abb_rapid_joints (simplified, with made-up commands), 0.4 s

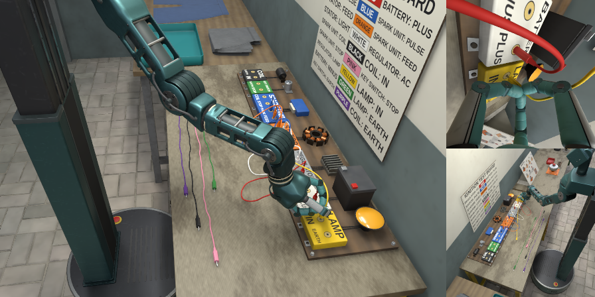R joints 42 37 52 6 -77 -29, 584 -367 74, 78 -20 -59, 58 -13 81, 0, tips 0 -5 134, 9 5 138, -9 5 138. Torso joints 746. Base. Camera 233 -894 755, 13 75 -65, 99 -14 3
MoveAbsJ [42.3,36.6,52.2,6.3,-76.6,-29.3], v10, fine, tool0;
g_MoveTo 0.4;
Set_thumb [0.0,-5.0,133.8];
Set_index [8.9,5.2,138.2];
Set_middle [-8.8,5.1,138.1];
Set_torso [745.7];
Set_base [0.0,0.0,0.0];

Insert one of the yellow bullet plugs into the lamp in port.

MoveAbsJ [42.3,37.1,49.6,6.2,-74.8,-29.5], v30, fine, tool0;
g_MoveTo 1.4;
Set_thumb [0.0,4.0,127.6];
Set_index [-10.0,-5.8,120.7];
Set_middle [10.0,-5.8,120.6];
